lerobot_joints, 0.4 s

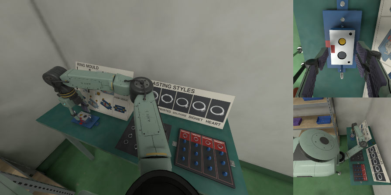R joints -22 98 -84 86 -83 96 18, 464 516 867, 0 0 -100, 100 1 0, 55. Torso joints 599. Base. Head 20 42. Camera 235 29 1336, 70 25 -67, 34 -94 0
{"j1.pos": -21.9, "j2.pos": 97.5, "j3.pos": -84.1, "j4.pos": 85.7, "j5.pos": -83.0, "j6.pos": 96.3, "j7.pos": 18.1, "grip.pos": 46, "t1.pos": 599.1, "forward.pos": 0.0, "left.pos": 0.0, "turn_left.pos": 0.0, "pan.pos": 20.0, "tilt.pos": 41.9}

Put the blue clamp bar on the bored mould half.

{"j1.pos": -17.0, "j2.pos": 105.3, "j3.pos": -79.5, "j4.pos": 91.7, "j5.pos": -74.4, "j6.pos": 99.9, "j7.pos": 18.4, "grip.pos": 38, "t1.pos": 598.0, "forward.pos": -0.1, "left.pos": -0.1, "turn_left.pos": 0.0, "pan.pos": 19.8, "tilt.pos": 41.8}
